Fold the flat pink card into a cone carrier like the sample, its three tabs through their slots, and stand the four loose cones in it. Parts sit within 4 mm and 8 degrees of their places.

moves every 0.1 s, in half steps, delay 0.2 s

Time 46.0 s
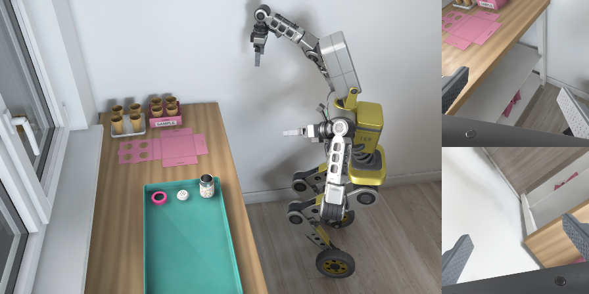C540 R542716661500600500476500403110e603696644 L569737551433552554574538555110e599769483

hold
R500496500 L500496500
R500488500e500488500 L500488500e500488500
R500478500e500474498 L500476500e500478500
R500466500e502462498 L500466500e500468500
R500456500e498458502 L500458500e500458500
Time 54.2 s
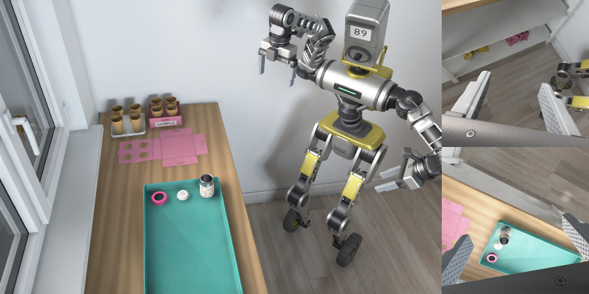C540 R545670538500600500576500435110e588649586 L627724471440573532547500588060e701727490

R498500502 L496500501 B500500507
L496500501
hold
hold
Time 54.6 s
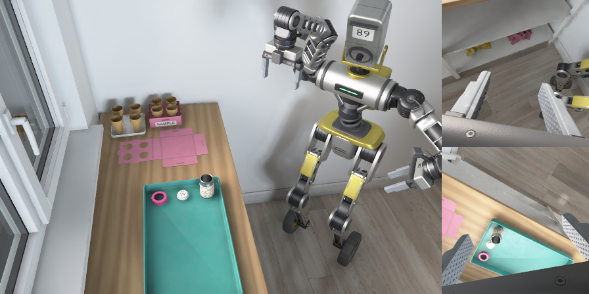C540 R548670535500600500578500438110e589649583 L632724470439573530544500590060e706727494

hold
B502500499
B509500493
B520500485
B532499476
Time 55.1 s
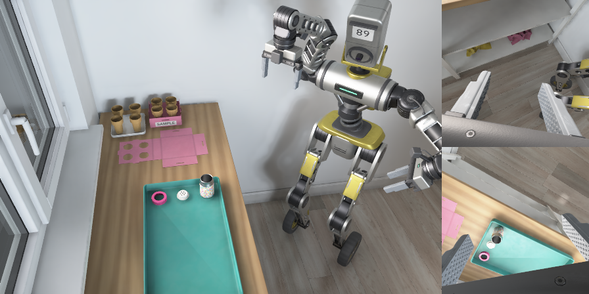C540 R547670535500600500578500437110e588649583 L630723470439573531545500589060e704727492

L493502497 B543499468
R496502499 B552498461
B559498455
B564497452
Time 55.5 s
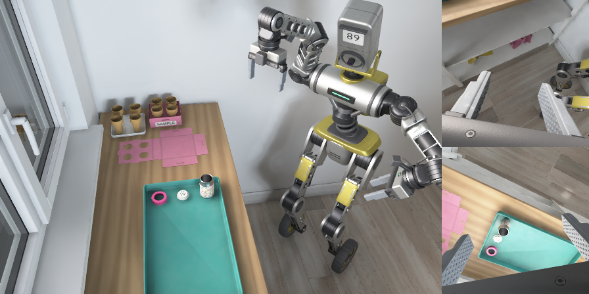C540 R530670531500600500572500431110e575649575 L606723458442573536553500585060e682727474

B566497450
R498500502 B565497451
B563497452
B558497456
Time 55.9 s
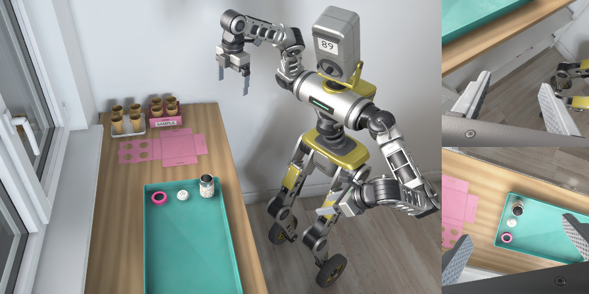C540 R501670527500600500561500421110e553649564 L566724444448573545565500576060e644727448

B551498461
R502500500 B542499468
B532499475
B521499484
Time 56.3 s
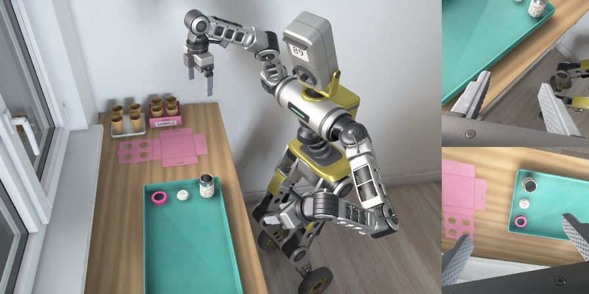C540 R477670528500600500551500414110e533649558 L532724437454573550574500568060e610727432

L504498501 B509500493
hold
R506498499
hold
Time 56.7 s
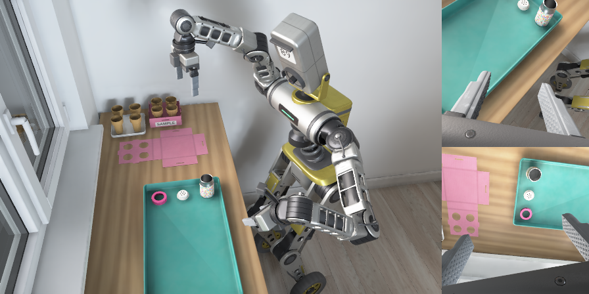C540 R471670529500600500548500413110e528649557 L523724437456573552576500565060e601727429

hold
hold
hold
hold
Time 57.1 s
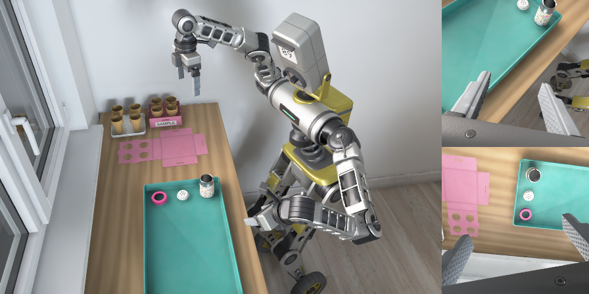C540 R472670528500600500549500413110e529649557 L524723437455573552575500566060e602727429

R498502500
R496504501500500498500
R494508503497498496500
R491514505497498494500
R487520506497498492500e485508496
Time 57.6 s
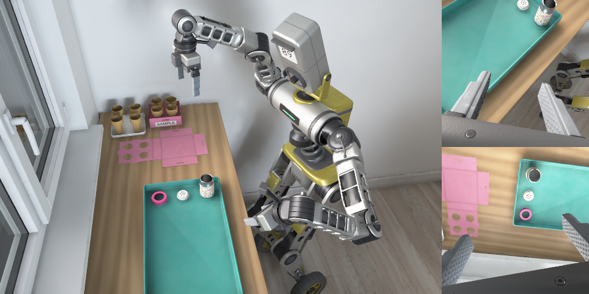C540 R472670528501600500549500413110e528649557 L524723437455573552575500566060e602727429

R481526507495496491500e481512493
R477530510492496489500e477512496
R476534512492496487500e473512498
R472540515490494487500e471514498
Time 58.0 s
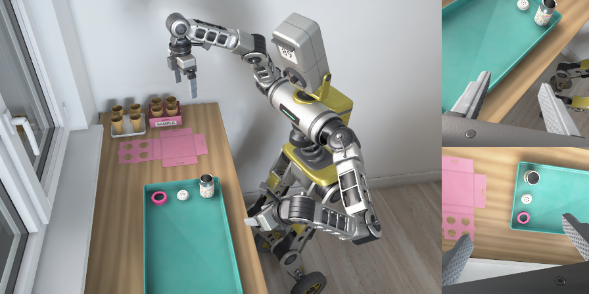C540 R469674530506600497550494414110e525651557 L524723437455573552575500566060e602727429

R468544515488494488500e469518497
R466548517488496486500e465522495
R465552522486496486500e463524496
R462558526484496488500e461528498
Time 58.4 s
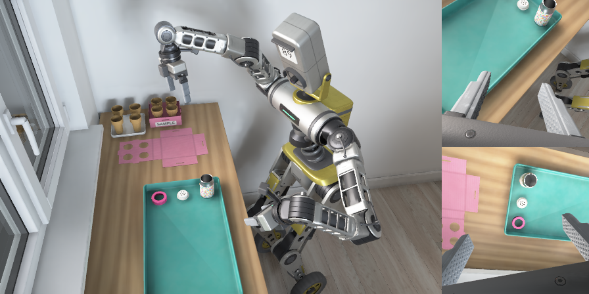C540 R463683533516598490553483417110e519654556 L524723437455573552576500566060e602727429

R460562529482498491500e459532498
R459564533481498493500e457536497
R457564537479498495500e455540499
R454568542480500499500e455544499
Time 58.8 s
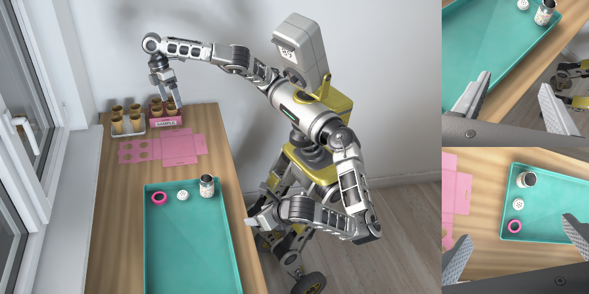C540 R455695538525594479552468421110e511660555 L524723437455573552575500566060e602727429

R453570548480502503500e455548499
R452570556481502509500e457554499
R451570562482502515500e456558503
R450568569485500521500e458564505
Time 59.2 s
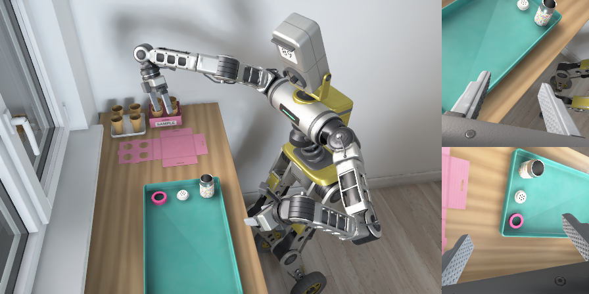C540 R444711548526589463552455428110e498672555 L524723437455573552576500566060e602727429

R451564574490500526500e459568506
R454560580495498531500e464572506
R455554586502494536500e465580510
R455546590508490541500e471584511
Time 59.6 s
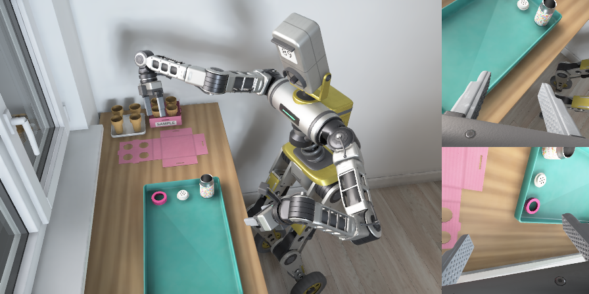C540 R434724561514588454558455432110e492683556 L524723437455573552575500566060e602727429

R458538592513486546500e476582514
R464526591522480551500e480588515
R467514584530472552500e485592519 Le498500500
R469502574537464553500e490592524
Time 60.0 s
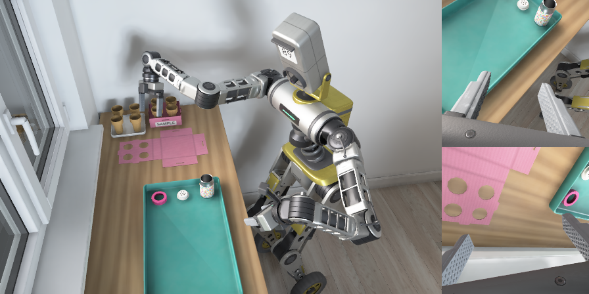C540 R424734580490590458573478435110e485700559 L524723437455573552576500566060e602727429

R471492559545456554500e496594527
R476484540553446552500e503596530
R480478515558438548500e510596535
R486478488564428545500e516596538
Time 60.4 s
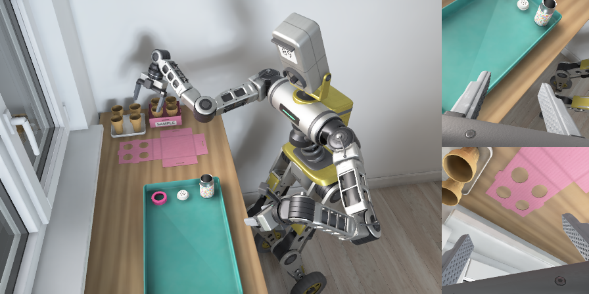C540 R417735598459589479587532463110e483725565 L524723437455573552576500566060e602727429

R494486460567418540500e525594541
R502496435570412536500e531592546
R509508426572418531500e535588553
R500514460574448531500e537582567
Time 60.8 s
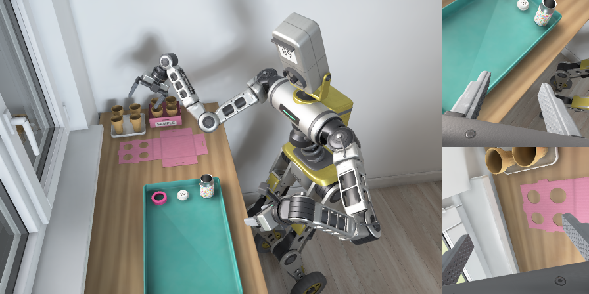C540 R415731595441580490577559524110e486741572 L524723437455573552576500566060e602727429

R477490532569504542500e531568584
R462444595552550563500e522546592
R467400612537564581500e518528586
R486370589533552592500e514516577
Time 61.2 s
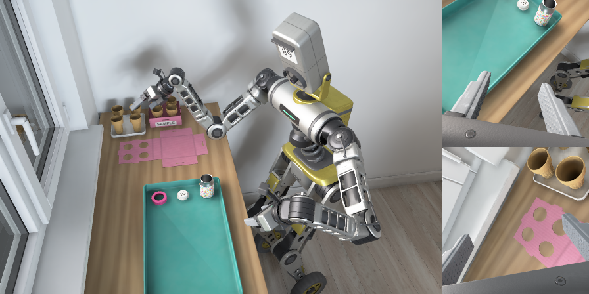C540 R414731589424564509547545576110e493758586 L524723437455573552576500566060e602727429

R506354550534534598500e515512572
R523354506538512597500e515508571
R536364460543492592500e517502570
R548386416549474583500e517498568
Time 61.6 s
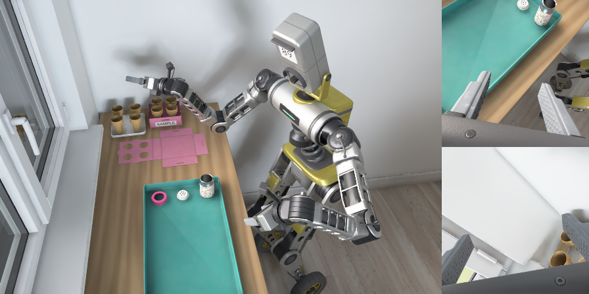C540 R410706607413501550542556571110e496762604 L524723437455573552576500566060e602728429

R552418377556458570500
R555454346561446555500
R552490330563436539500e509482557
R549520332560432521500e503478548
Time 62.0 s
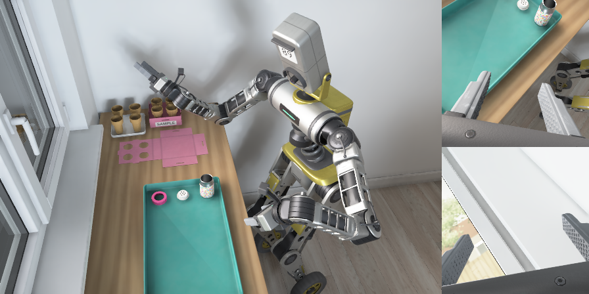C540 R419683591427436524496539592110e499762618 L524723437455573552576500566060e602728429

R543542346556432505500e496472541
R535556363551436490500e489468534
R526566385549442478500e484466527
R520574406548450470500e483466523
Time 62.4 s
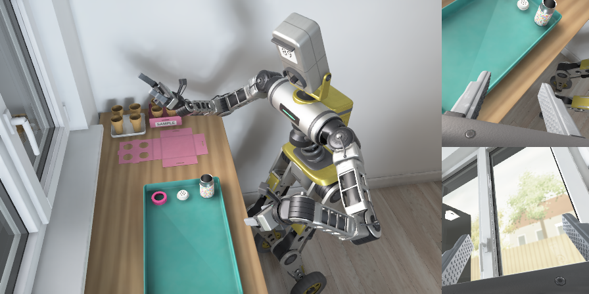C540 R430686555444428460447495585110e500758628 L524723437455573552576500566060e602727429

R509582428547462464500
R500590449546474458500e483464521
R495596470544484457500e489470518
R490600489544494455500e491470518
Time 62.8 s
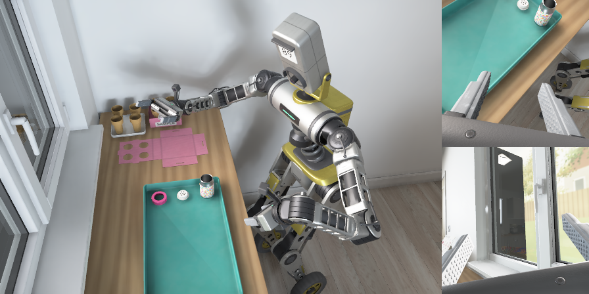C540 R435703534454460420418484555110e497750634 L524723437455573552576500566060e602727429

R483598509542504455500e491468518
R477594524538512456500e493470517
R475590536536518458500e494472515
R473580549534524460500e496474515
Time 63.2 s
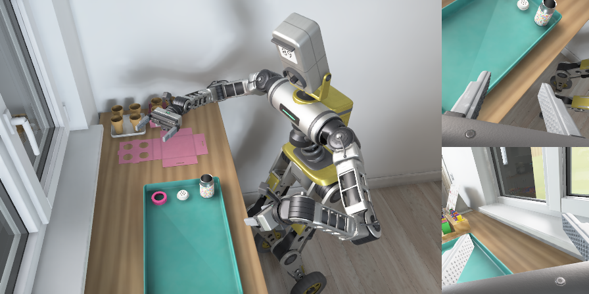C540 R432727531452508412412498548110e494743638 L524723437455573552575500566060e602728429

R473572559531528465500e496476515
R474564567528532469500e498476514
R475556571524536472500e498478512
R477546572521536477500e500480512
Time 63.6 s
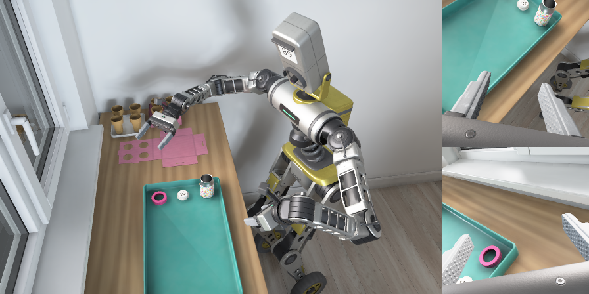C540 R427742540446539426421507561110e494738641 L524723437455573552576500566060e602727429

R479538572519536479500e500482510
R481530570516536483500e499482508
R482524568514534488500e499484508
R486520565513532490500e501488508
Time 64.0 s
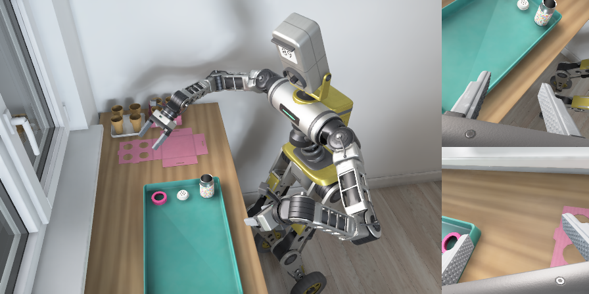C540 R422753556438560449442509581110e494734644 L524723437455573552576500566060e602727429

R489512558511530492500e501488508
R492508552509528495500
R493506546507524495500
R496504539506520497500
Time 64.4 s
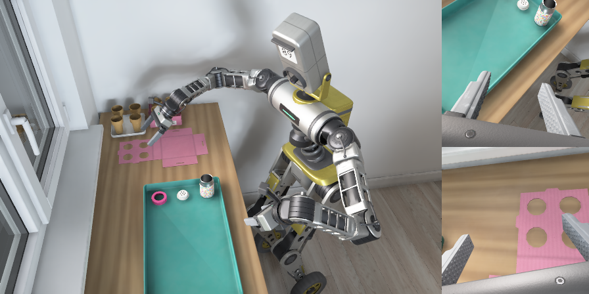C540 R419757570433569471464504593110e494731645 L524723437455573552576500566060e602727429

R497502531504516497500
R497502523504512497500
R499502516502508500500
hold
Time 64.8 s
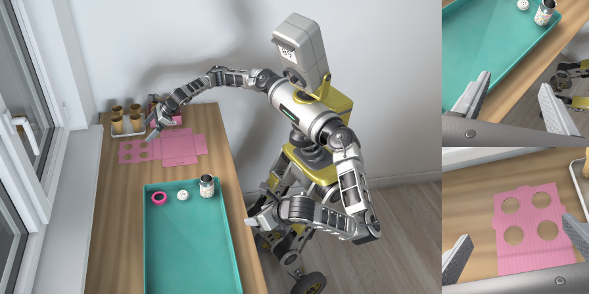C540 R418758578432572484479501598110e494730646 L524723437455573552576500566060e602728429

R500500502
hold
hold
R494514501502500500487
R488532500502500500460e497504494
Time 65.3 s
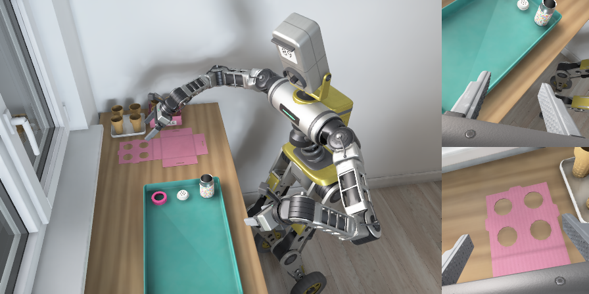C540 R417758581431572487482500598110e495730647 L524723437455573552576500566060e602728429

R482556499500500500460
R476570502500502500479
R476578500
R478570499
